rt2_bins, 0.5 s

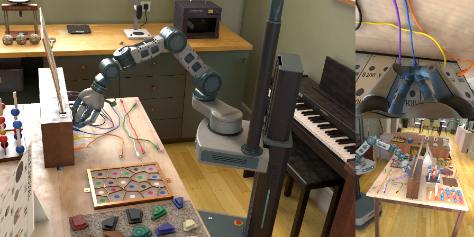R 655 208 85, 42 31 -86, 7 93 37, 0, tips 0 -9 157, 9 0 157, 0 9 157, -9 0 157. Base. Camera 37 1670 925, 13 -88 -45, -98 -17 7

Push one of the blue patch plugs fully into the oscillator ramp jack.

0 128 128 128 128 128 128 255 128 128 128 129 128 130 128 130 129 126 128 130 128 128 128
